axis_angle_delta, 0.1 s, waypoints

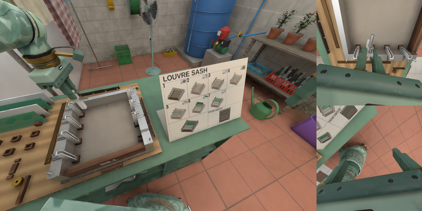R 401 -363 1058, -1 -1 -100, -1 -100 1, 110. L 452 350 971, 0 1 -100, -98 -22 0, 14. Base. Head 5 50. Camera 197 7 1246, 64 6 -77, 9 -100 0

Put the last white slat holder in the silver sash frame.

right position: 0.0 -0.1 0.0; rotation: 0.58 -0.61 0.54 0.7
left position: -2.3 -8.9 -1.0; rotation: -0.11 -0.02 0.99 4.9; gripper: 0.0
base: 0.0 0.0 -0.1
